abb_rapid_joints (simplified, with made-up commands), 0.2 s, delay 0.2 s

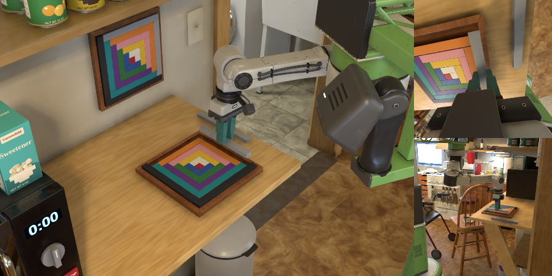R joints 134 79 -101 129 77 -85 60, 441 -402 1056, 6 3 -100, -89 -44 -7, 19. Torso joints 574. Base. Camera 878 679 1921, -27 -75 -60, -94 34 0
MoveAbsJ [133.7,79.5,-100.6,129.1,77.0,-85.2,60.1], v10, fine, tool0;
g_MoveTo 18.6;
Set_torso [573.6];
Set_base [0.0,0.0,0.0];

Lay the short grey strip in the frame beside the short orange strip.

MoveAbsJ [134.3,77.8,-103.1,128.7,74.2,-84.3,59.8], v50, fine, tool0;
g_MoveTo 0.3;
Set_base [0.1,-0.1,0.0];
